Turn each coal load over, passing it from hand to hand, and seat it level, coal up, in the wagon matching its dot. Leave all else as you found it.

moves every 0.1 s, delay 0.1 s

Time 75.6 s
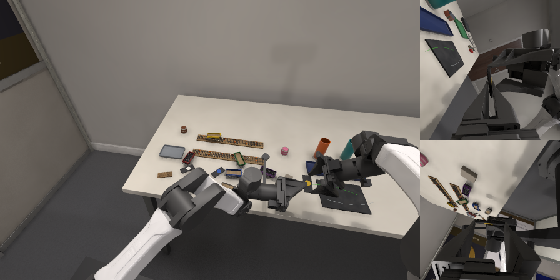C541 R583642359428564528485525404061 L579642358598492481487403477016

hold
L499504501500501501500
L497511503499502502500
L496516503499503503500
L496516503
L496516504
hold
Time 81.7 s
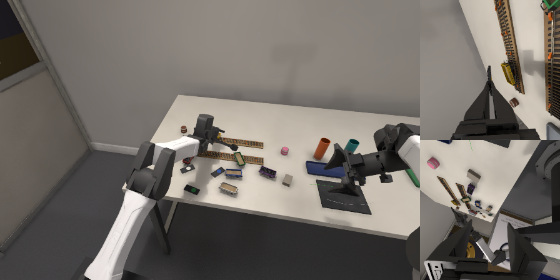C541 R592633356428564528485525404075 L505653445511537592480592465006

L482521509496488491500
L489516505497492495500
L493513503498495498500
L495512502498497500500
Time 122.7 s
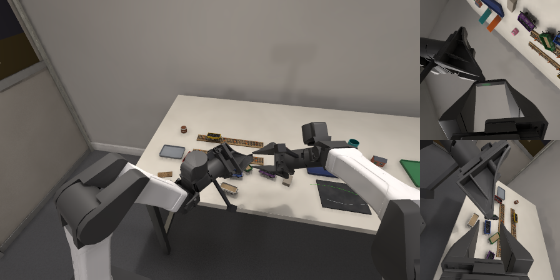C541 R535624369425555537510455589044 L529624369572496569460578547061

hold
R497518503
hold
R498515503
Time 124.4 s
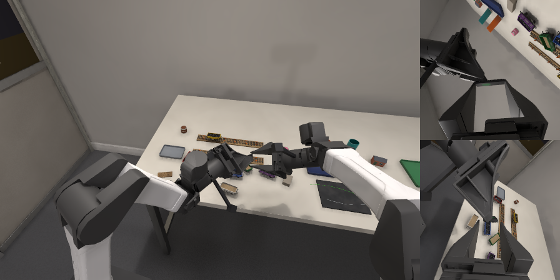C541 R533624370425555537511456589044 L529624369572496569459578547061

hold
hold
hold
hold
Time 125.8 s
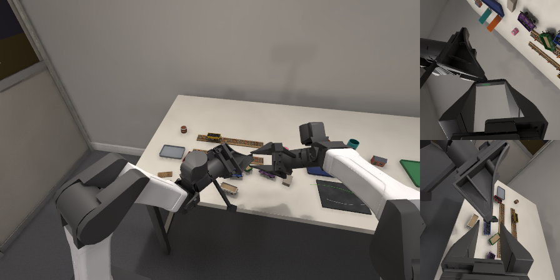C541 R533624370425555537511456589044 L529624369572496569460578547061

hold
R499496500501500500500
R498489499503501500500
R497484498504501500500
R497483498
R496483498
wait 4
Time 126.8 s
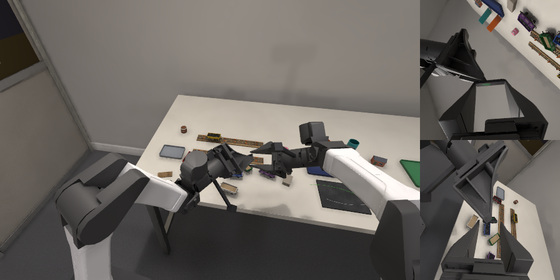C541 R533623370425555537511455589044 L529624369572496569460578547061

hold
R497486499
R496486498
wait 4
R498487499
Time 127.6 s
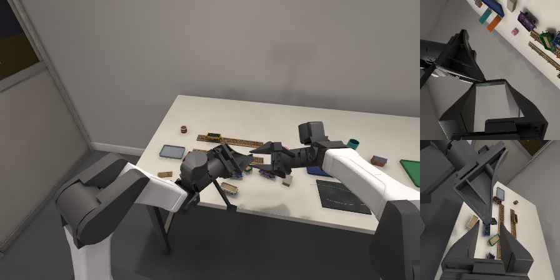C541 R532623369425555537511455589044 L529624369572496569460578547061

hold
R498487499504501499478
hold
hold
hold
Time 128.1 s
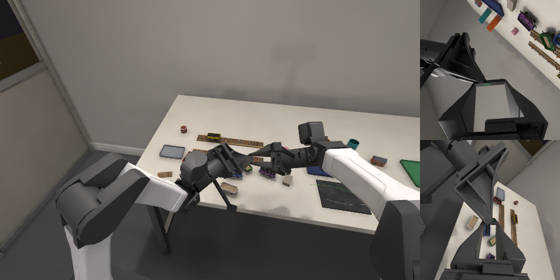C541 R532623369425555537511456589026 L529624369572496569459578547061

hold
R499487499504501499493
R499487499504501499504
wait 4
L503509495498502500514
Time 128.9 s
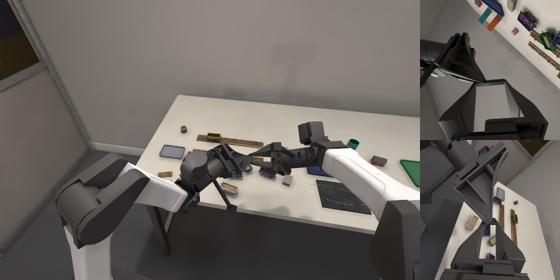C541 R532623369425555537511456589026 L529624369572496569460578547061

hold
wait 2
R505492501506499497500 L497502492500502499500
R516502504510496492500 L487489487502502498500
R523509507515492487500 L479484481503502497500
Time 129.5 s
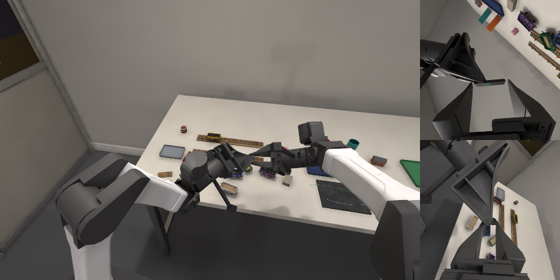C541 R532623369425555537511456589026 L529624369572496569460578547075

R524513509522489483500 L475482476
R523518515527487480500 L476479476
R516525518531485477500 L478483479504500496500
R508532518533483475500 L483491483
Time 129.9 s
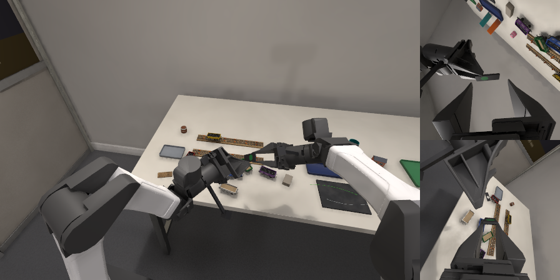C541 R537623371427555541500441581026 L524624364573496568460578548075

R504535520535481473500
R505534523538481471500
R505532526540480470500
R503531528541479468500
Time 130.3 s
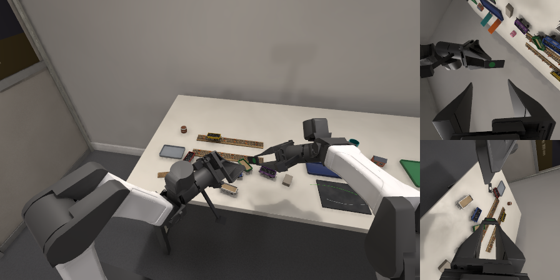C541 R539630374432558545477425562026 L521625360573496569460578548075

R502531530541478467500
R503532532540478466500
R504532533540478465500
R506532534539479464500
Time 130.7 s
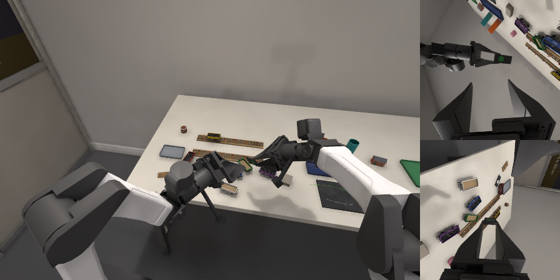C541 R539637379438559552448420530026 L521624360573495569460578548075

R508531536539479463500
R509528538539479463500
R511525541539480462500
R513523542538480462500
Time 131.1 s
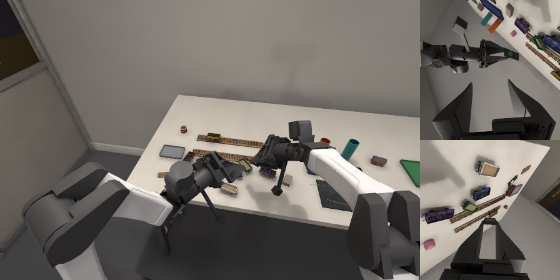C541 R540646386445558560423437491026 L521624360573495569460578548075

R513521542537481461500
R512519542535482462500
R510517541534483462500
R508516539531484464500
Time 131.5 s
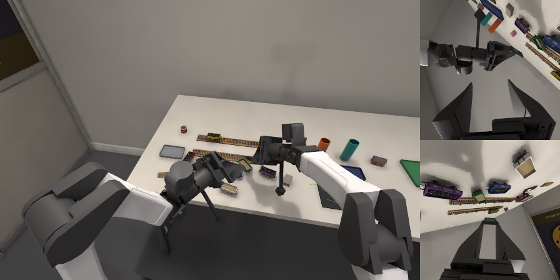C541 R543651394452556568412469463026 L521624360573495569460578548075

R506515536528486467500
R505518530523488472500
R504525522517490477500
R505529515512492481500
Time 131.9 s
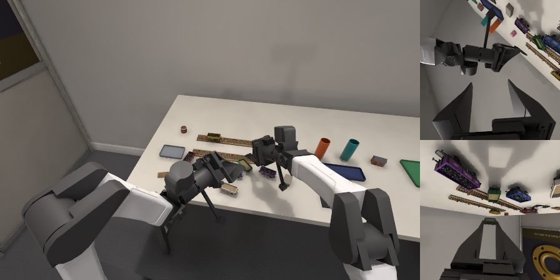C541 R544656401457553573414502449026 L521624360573495569460578548075

R505529512509494485500
R504527508
R501523504503498493500
R499520501
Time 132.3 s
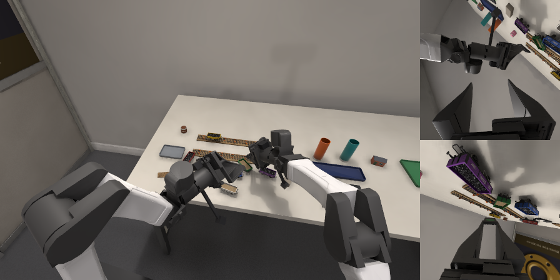C541 R545660404459552575418516445026 L521624360573495569460578548075

hold
R498519498499500498500
hold
hold
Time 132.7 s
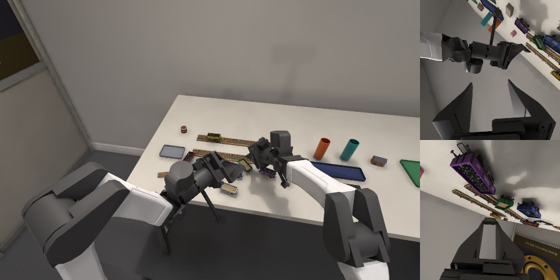C541 R546660404460551576419518445026 L521624360573495569460578548075

R499523499499502499500
R499528499499503499500
R498536497498504499500
R496542494496504499500
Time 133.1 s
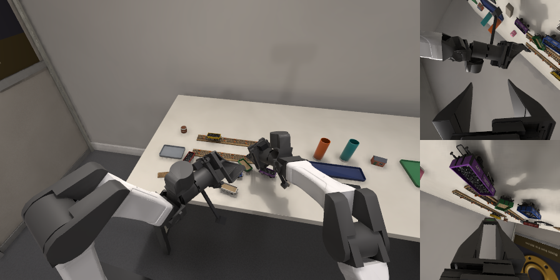C541 R546661404460551577418519445026 L521624360573495569460578548075

R491535498498503500500
R486525503500502500500
R484516506
R485510508
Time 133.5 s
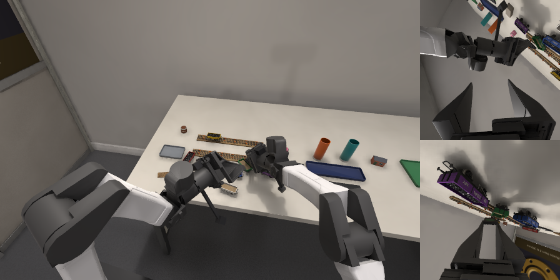C541 R544667404462552577418519446026 L521624360573495569460578548075

hold
hold
hold
hold
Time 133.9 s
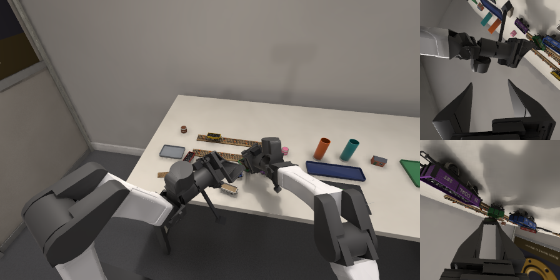C541 R541667405461551577418519446026 L521624360573495569460578548075

hold
R498511502499502500500
R497516500497502499500
R496518501496502499500
R494519501
R493520501
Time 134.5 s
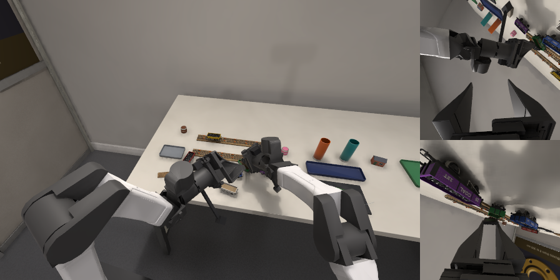C541 R541667405462551577418519447026 L521624360573495569460578548075

R492519499
R493518499
R494516499
R494514500
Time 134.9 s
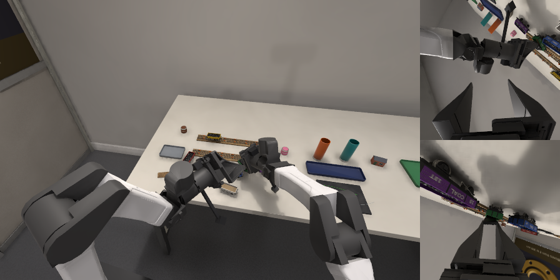C541 R539669406462552577418519447026 L521624360573495569460578548075

R494514500
hold
hold
hold
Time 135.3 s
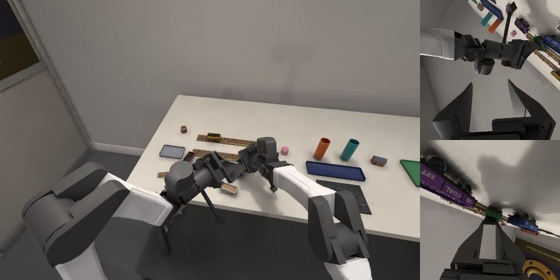C541 R538669406462552577418519447026 L521624360573495569460578548075

hold
hold
R498513498497501500510
R498513498497501500508
hold
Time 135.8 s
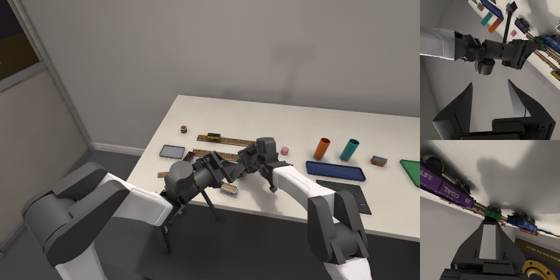C541 R538669406462552577418519447028 L521624360573495569460578548075

hold
R498509499
R497490502500501500500
R496469506502501501500
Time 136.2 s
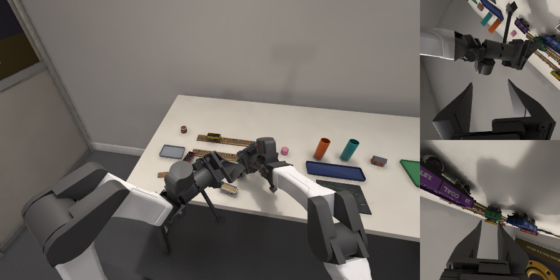C541 R538669406462552577418519447034 L521624360573495569460578548075

R496460505503501501500
R496456503
R497456501
R498457499502501501500
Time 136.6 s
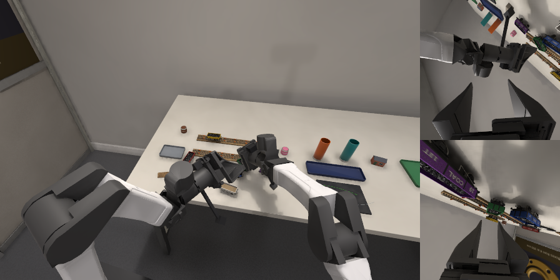C541 R538665408462551577417519447034 L521624360573495569460578548075

R497456501
R497456503505501501500
hold
hold
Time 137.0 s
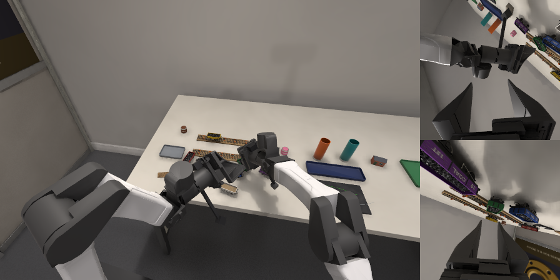C541 R538663407462553576418518447034 L521624360573495569460578548075

R497466504
hold
hold
R494459505505506509500 L495513515495494505500
R491451506506510516500 L491534532488488513500
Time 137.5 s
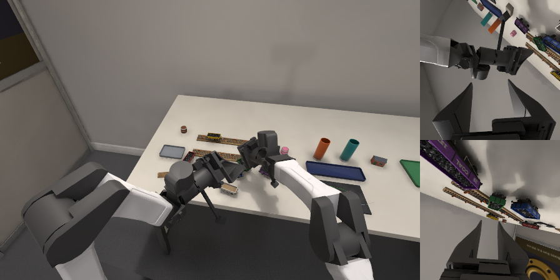C541 R538662407462552577417519447034 L521624360573495569460578548075

R487447504506515524500 L486551550482481520500
R484445500505518530510 L481562564478476525500
R481450495504519535500 L473570568476473529500
R478457491503520539500 L464575563474472531500
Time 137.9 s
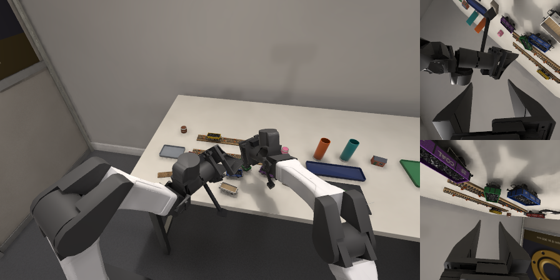C541 R536656405463546581409501458044 L519632374561513578444577531075

R477463486501520543500 L453575557473472534500
R477466481500521546500 L445573551472472535500
R478464477500520548500 L435569544472472537500
R480459474500520549500 L427565536471472539500
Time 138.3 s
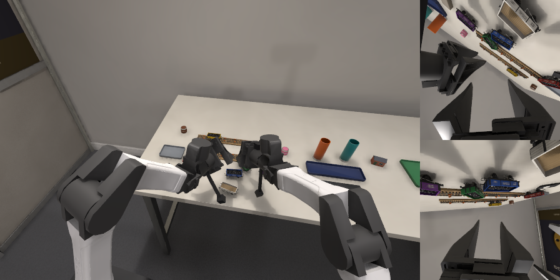C541 R531656400463540584408473472044 L511645390539538584425566504075

R482454471501519549500 L419561526471474541500
R485451469502518548500 L415555518470475542500
R487453467502515544500 L416547512472477540500
R491458467502513539500 L420538507475480537500
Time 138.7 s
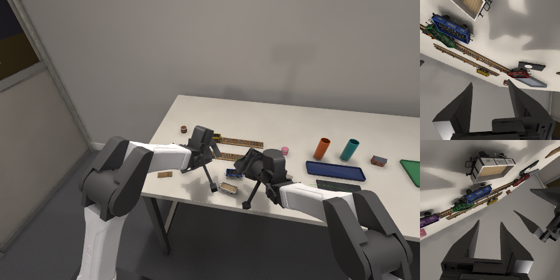C541 R528655389464533587422439490044 L495656402505561579412540474075

R494463471502511533500 L432531503479484531500
R497467477502509526500 L445526499483488525500
R499468485504507521500 L458525494486491520500
R499468491505505517500 L469524492488494516500
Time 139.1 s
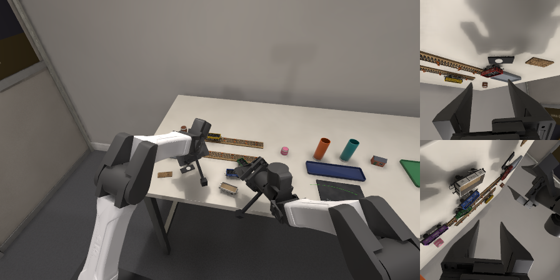C541 R526652379464527589440420500044 L479662406478570567411514456075

R499471496505504511500 L480520493491497511500
R499475499505502506500 L488514496495498507500
L493509499497499504500
hold
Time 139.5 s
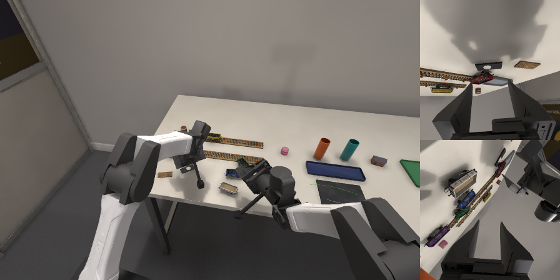C541 R526650377464524590447415501044 L474666404470573561412504453075

L495504502
R500482500
hold
L495506502
L495516502500500502500
L494528502501500502500
L493537501
L490544498499499503500
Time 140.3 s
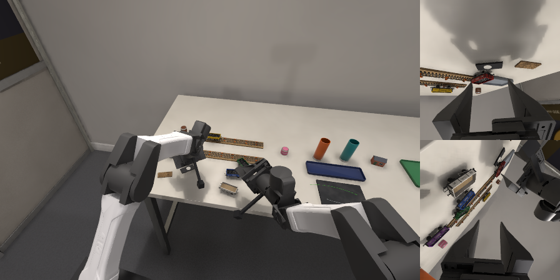C541 R526650377464524590447415501044 L475667405471572563412505453075

L490545496
L490538498
L492528499499499503500
L493520501
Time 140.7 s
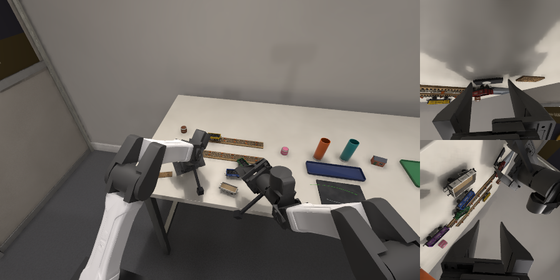C541 R526650377464524590447415501044 L474677403470573561412503453075

L493516501
hold
L492516498498499503500
L491516497498499503482
hold
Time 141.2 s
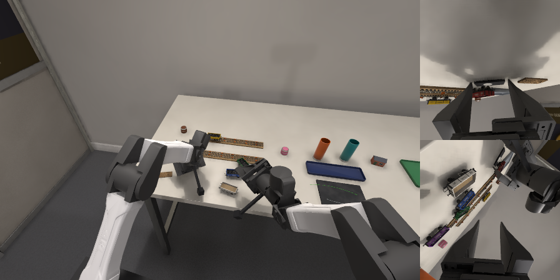C541 R526650377464524590447415501044 L474677404470572562412504453075

hold
L492516497498499503493
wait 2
R499472497505503511500 L495490495497499499504
R498463493505505520500 L500466493496499495500
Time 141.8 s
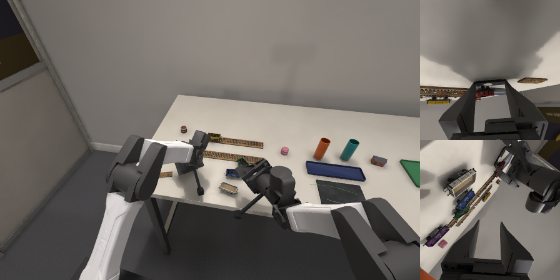C541 R526649377464523590448415501044 L474677404470572562412504453061

R499457481504507529500 L511446491494499488500
R501454470503508535500 L524433488492499479500
R503455460502508537500 L541444486489497470500
R505458455501507536500 L553467480484494464500
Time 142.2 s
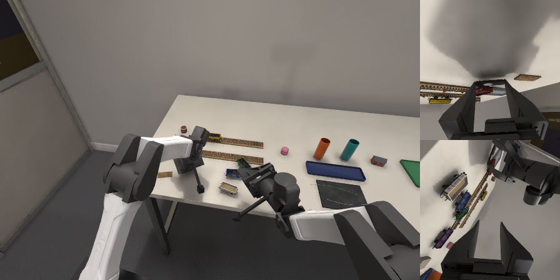C541 R527646372465519592464407506044 L476671402475578557412506452061

R505463459501506531500 L558489469477492461500
R506467466501505526500 L558504457470491460500
R505468477503504521500 L557507452465489460500
R504470485504504517500 L557505451463488461500
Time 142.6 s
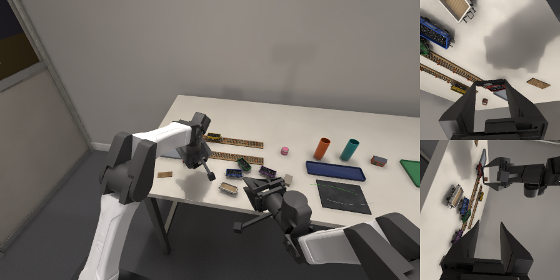C541 R529642359465514593490401512044 L492662397504590544422530445061

R502475492504503512500 L555498453461486462500
R501481495504502507500 L553489455461485464500
L550481458460484465500
R500486498504501502500 L548476460459483467500
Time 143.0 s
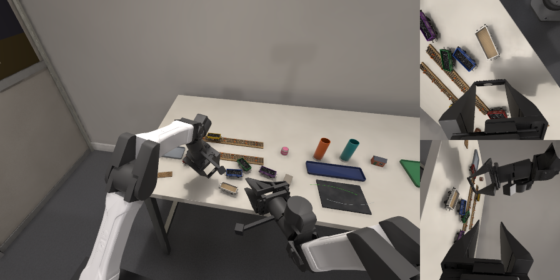C541 R529640357466511593498401511044 L505660386530594518439533428061

L544472463457483469500
L541470466456483471500
L536469470457484473500
L532469474458485475500
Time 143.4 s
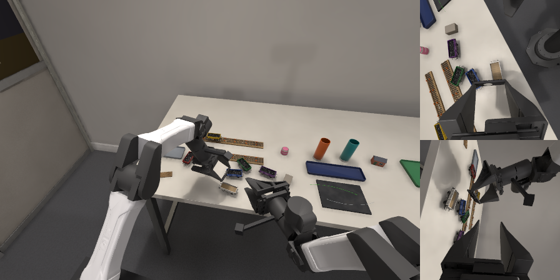C541 R529640357465511593498401511044 L515654379550587497454523414061

L527469480461486478500
L523471486465488481500
L518475491471490485500
L514480494476492488500
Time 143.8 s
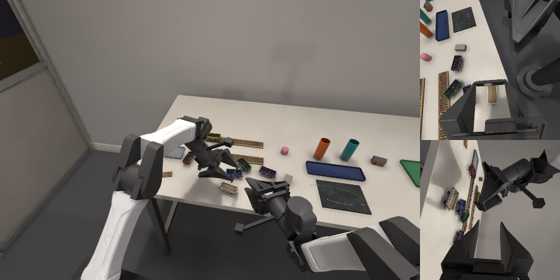C541 R529640357465511593498401511044 L522646373566573480467503406061

L510484495480494491500
L508488497484495493500
L505494499489497495500
L503499500493498497500
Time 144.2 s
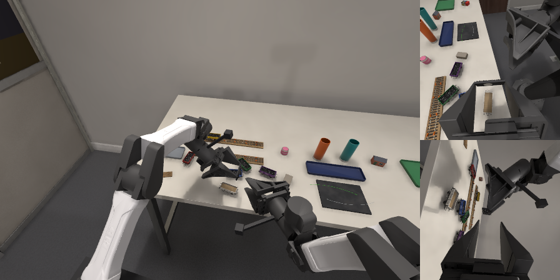C541 R529640357465511593498401511044 L524641372572564473472492404061

L502502501
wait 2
R498502508499501499500
R495514517496501496500
R493517526
R490518533496501495500
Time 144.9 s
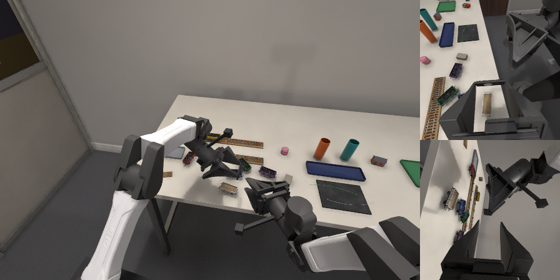C541 R529640358465511593497401511044 L524641372573563473472491404061

R490520530
R491520524
R493517518496500497500
R494514515
